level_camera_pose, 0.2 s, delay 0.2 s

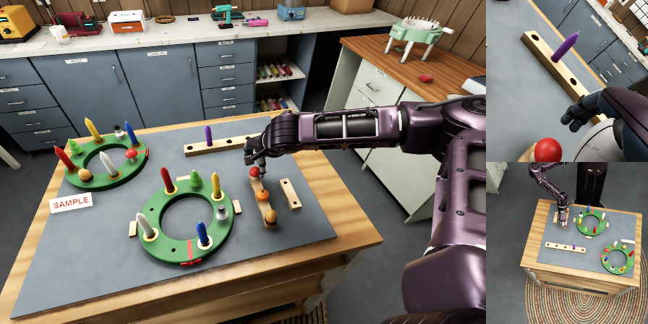R 33 448 419, 0 100 0, -41 0 91, 54, tips 13 6 105, 20 72 105, 6 73 105, -9 34 56, -18 32 50. Base. Head -20 46. Camera 1401, 0 72 69, 100 0 0
R508612355500600500459500591054t500500500i500500500m500500500r500500500l500500500 B500500500 E500500

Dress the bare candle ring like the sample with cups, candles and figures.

R508616355500600500459500591044t500505500i500495500m500495500
